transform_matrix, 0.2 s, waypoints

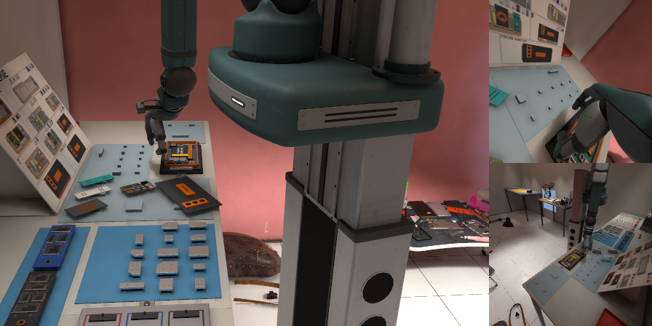R 152 -487 52, 5 -1 -100, 9 -100 1, 32, tips 16 14 111, 16 78 109, 6 44 74. Base. Camera 397 742 527, -34 -86 -38, -93 36 3
matrix: 0.995 0.090 0.049 0.152 0.090 -0.996 -0.010 -0.487 0.048 0.015 -0.999 0.052; gripper: 0.032; thumb: 0.016 0.014 0.111; index: 0.016 0.078 0.109; middle: 0.006 0.044 0.074
base: 0.000 0.000 0.000

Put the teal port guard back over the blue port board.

matrix: 0.984 0.159 0.081 0.206 0.159 -0.987 -0.002 -0.470 0.079 0.015 -0.997 0.046; gripper: 0.025; thumb: 0.016 0.019 0.108; index: 0.016 0.078 0.110
